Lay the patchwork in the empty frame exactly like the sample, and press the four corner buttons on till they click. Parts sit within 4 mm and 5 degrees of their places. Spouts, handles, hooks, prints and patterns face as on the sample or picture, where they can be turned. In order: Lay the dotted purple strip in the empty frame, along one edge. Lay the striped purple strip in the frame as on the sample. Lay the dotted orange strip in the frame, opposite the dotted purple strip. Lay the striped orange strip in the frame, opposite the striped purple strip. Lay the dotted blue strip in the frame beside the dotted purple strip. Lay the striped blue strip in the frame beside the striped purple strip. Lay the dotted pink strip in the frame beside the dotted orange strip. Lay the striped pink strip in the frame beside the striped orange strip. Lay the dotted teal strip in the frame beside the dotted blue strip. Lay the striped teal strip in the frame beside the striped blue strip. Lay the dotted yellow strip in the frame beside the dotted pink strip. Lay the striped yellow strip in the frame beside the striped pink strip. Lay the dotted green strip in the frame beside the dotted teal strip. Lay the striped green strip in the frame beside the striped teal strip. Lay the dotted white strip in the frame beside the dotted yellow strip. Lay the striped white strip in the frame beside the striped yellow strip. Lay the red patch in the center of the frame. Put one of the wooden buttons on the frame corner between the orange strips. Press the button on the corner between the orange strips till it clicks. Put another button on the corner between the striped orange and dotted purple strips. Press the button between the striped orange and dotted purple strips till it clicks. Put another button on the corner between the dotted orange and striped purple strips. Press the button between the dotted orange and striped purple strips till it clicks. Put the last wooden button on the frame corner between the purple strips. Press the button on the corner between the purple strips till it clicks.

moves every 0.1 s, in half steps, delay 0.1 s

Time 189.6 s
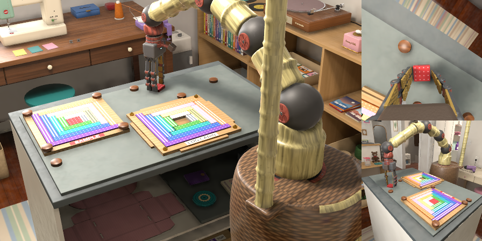C530 R464722708500600499547501588051e517613630

hold
hold
hold
R500502500500500500494
R500490497
R500470494
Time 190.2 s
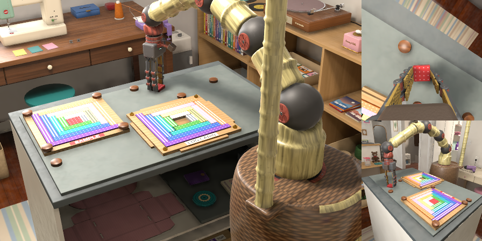C530 R464722708500600499547501588049e517613629

R506456483500504500500
R513456465499510499500
R521464444497516497500
R525476426497518497500
R533488413496520496500
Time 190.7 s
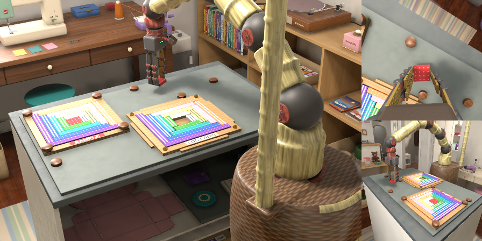C530 R467713701500600499553501585049e520603623

R534494406494522497500
R534500403494522497500
R536504402496520499500
R537504403496520499500
R536502405494522497500
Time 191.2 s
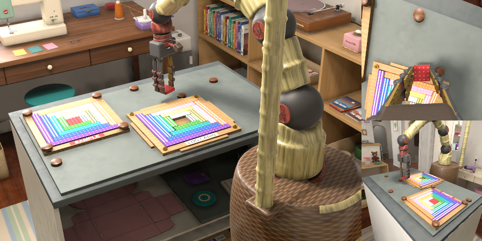C530 R475711677502600497568501574049e526587609

R534502406494522497500
R534504403494520497500
R533502407496520499500
R531502414494522500500
R527510427494520500500
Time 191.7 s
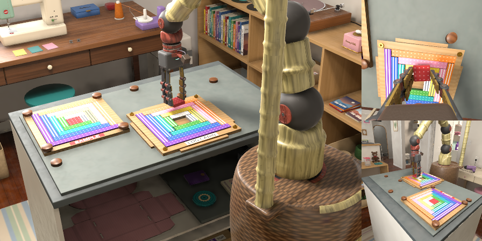C530 R485711652502600494580502560049e533576594

R521522444496518499500
R513530462494512500500
R506528480494508503500
R503522494
R501512501
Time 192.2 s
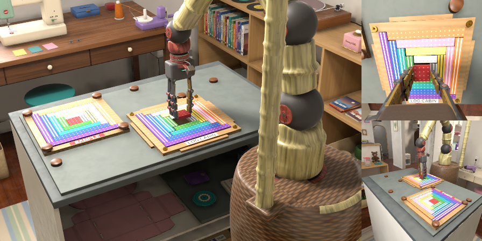C530 R490715638500599490588505548049e536573589

Re500490503
R499502501
hold
hold
hold
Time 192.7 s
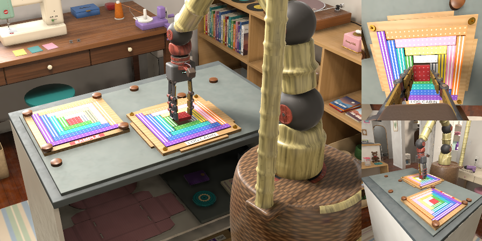C530 R490716637500599489588505547049e536573590

hold
R500508503499500504500
R500512503498500507500
R501512504
R498510507
R499512504504500499500
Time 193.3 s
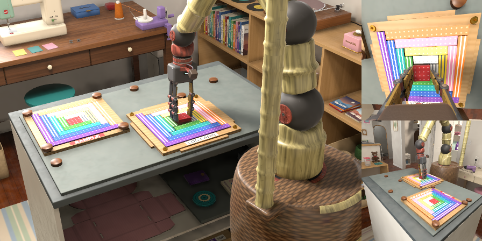C530 R490717638497599489588508547049e536574590

R499512499511500497500
R499512496516500496500
R497510497516500496500
R499508499510500496500
hold
